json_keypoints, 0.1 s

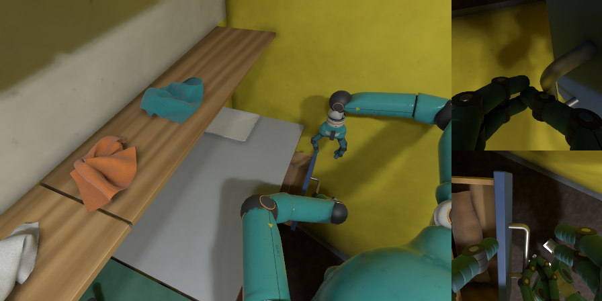R 533 -360 879, -1 1 -100, -75 -66 0, 55, tips 0 -37 145, 12 35 146, -12 35 147. L 436 -267 733, 54 -40 -74, 84 24 48, 0, tips 0 2 143, 12 -5 146, -12 -5 146. Base. Camera 62 293 1659, 64 -30 -71, -49 -87 -7
{"right": {"points": [534.1, -360.3, 998.8, 561.6, -334.7, 878.7, 505.3, -384.5, 878.8], "thumb": [0.0, -36.9, 145.1], "index": [11.5, 35.3, 146.5], "middle": [-11.5, 35.4, 146.8]}, "left": {"points": [372.1, -218.9, 822.0, 444.8, -264.6, 737.5, 427.9, -269.4, 727.9], "thumb": [0.0, 2.1, 143.3], "index": [11.5, -5.5, 146.1], "middle": [-11.5, -5.5, 146.1]}, "base": [0.0, 0.0, 0.000]}

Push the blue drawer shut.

{"right": {"points": [534.7, -360.0, 998.4, 562.3, -334.2, 878.3, 505.6, -384.5, 878.5], "thumb": [0.0, -37.3, 145.2], "index": [11.5, 35.7, 146.5], "middle": [-11.5, 35.8, 146.9]}, "left": {"points": [386.4, -208.2, 818.5, 461.9, -252.9, 736.0, 445.3, -257.7, 725.8], "thumb": [0.0, 3.4, 144.3], "index": [11.5, -4.0, 145.7], "middle": [-11.5, -4.0, 145.7]}}
